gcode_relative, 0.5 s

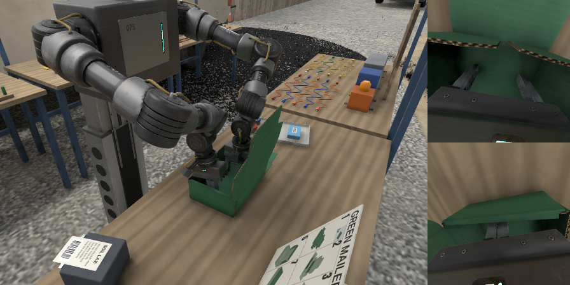R 453 -96 838, 26 -2 -97, -96 5 -26, 0. L 460 70 815, 0 -3 -100, 100 -6 0, 84. Base. Camera 784 -697 1483, -42 73 -54, 86 50 2

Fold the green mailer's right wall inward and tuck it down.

T1 G91 G1 X3.5 Y-11.9 Z0.8 A-1.3 B0.4 C1.9 S5.0
T2 G91 G1 X-0.2 Y1.2 Z-4.2 A0.0 B0.0 C0.0 S83.8
